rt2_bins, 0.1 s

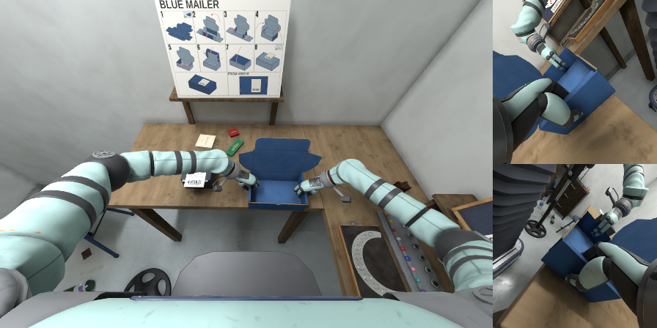R 393 -223 24, 0 7 -100, 8 99 7, 3, tips 12 31 103, 17 46 104, 3 48 104. L 416 -11 34, 0 -7 -100, 3 100 -7, 3, tips 11 -34 102, 13 -50 104, 2 -51 104. Base. Head 0 52. Camera 81 0 661, 59 0 -81, 0 -100 0

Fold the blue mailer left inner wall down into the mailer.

0 128 128 128 128 128 128 253 128 128 128 128 128 128 128 128 128 129 127 128 128 128 128 254 128 128 128 128 128 128 128 128 128 128 128 128 128 128
